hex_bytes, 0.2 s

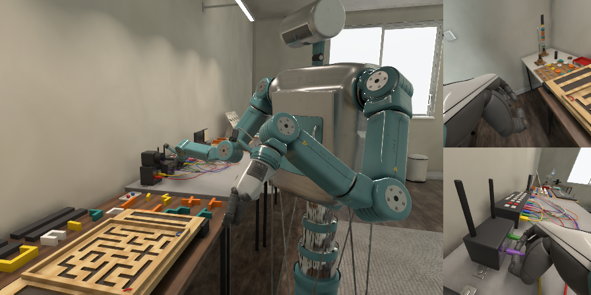R -265 404 1539, -53 83 18, 33 0 94, 1, tips 16 35 106, 20 56 109, 6 46 63. L 8 246 537, -42 91 8, 19 0 98, 10, tips 17 -29 106, 17 -65 108, 7 -44 74. Base. Camera 436, 0 18 98, 100 0 0

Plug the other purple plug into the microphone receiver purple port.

800800800800800800FFF80783A7D98097D37D4800800800800800800800800800E68800800800800800800800800800800800800
